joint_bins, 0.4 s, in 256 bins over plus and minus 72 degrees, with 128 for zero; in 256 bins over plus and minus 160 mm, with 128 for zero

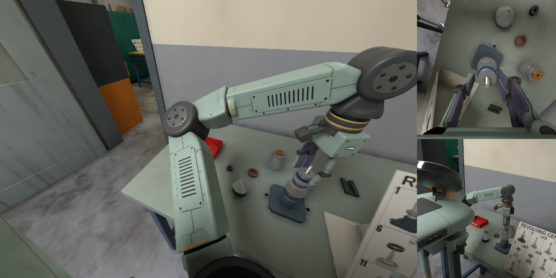R joints -44 108 57 115 59 110 161, 567 -109 179, 0 0 -100, 89 46 0, 47. Torso joints 599. Base. Camera 234 36 480, 71 33 -62, 42 -91 0

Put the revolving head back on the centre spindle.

126 138 127 120 120 128 110 167 128 128 128 128
